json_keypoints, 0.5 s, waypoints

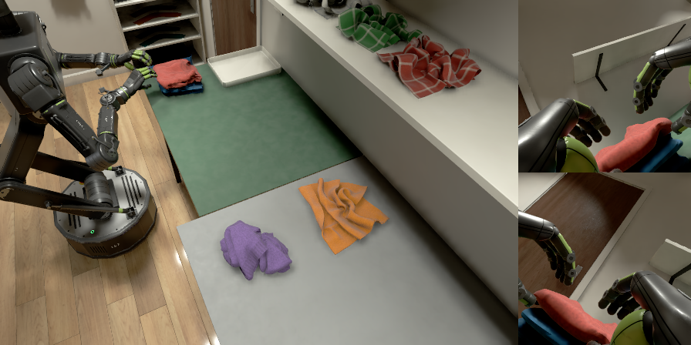R 429 26 895, 78 38 -50, 45 21 87, 43, tips 15 18 124, 21 75 126, 4 76 125, -13 76 121, -28 78 109. L 435 123 894, 71 -50 -49, -41 27 -87, 43, tips 15 -18 124, 21 -76 125, 4 -76 125, -13 -76 122, -28 -78 109. Base. Camera 301 -1391 1803, 28 59 -76, 90 -43 0
{"right": {"points": [334.8, -19.9, 954.6, 414.6, 19.0, 868.0, 442.7, 32.2, 922.4], "thumb": [15.1, 17.9, 124.4], "index": [21.1, 75.4, 125.7], "middle": [3.8, 75.8, 125.4], "ring": [-12.5, 75.8, 121.5], "little": [-27.7, 77.9, 109.4]}, "left": {"points": [349.3, 183.2, 953.6, 421.6, 131.7, 867.0, 447.5, 114.6, 921.7], "thumb": [14.7, -17.8, 124.5], "index": [20.9, -75.7, 124.9], "middle": [3.8, -75.8, 125.3], "ring": [-12.6, -75.8, 121.6], "little": [-27.7, -77.7, 109.2]}, "base": [0.0, 0.0, 0.000]}

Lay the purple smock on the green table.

{"right": {"points": [330.1, -20.4, 956.6, 409.5, 17.8, 869.3, 437.8, 31.3, 923.4], "thumb": [15.0, 17.6, 124.4], "index": [21.0, 75.9, 125.8], "middle": [3.7, 76.1, 125.3], "ring": [-12.6, 75.4, 121.6], "little": [-27.2, 77.8, 109.6]}, "left": {"points": [344.8, 183.8, 954.3, 417.0, 133.0, 867.2, 443.0, 115.5, 921.4], "thumb": [14.6, -18.1, 124.4], "middle": [3.9, -75.9, 125.3], "ring": [-12.5, -75.5, 121.8], "little": [-27.6, -77.8, 109.1]}, "base": [0.0, -0.1, 0.000]}
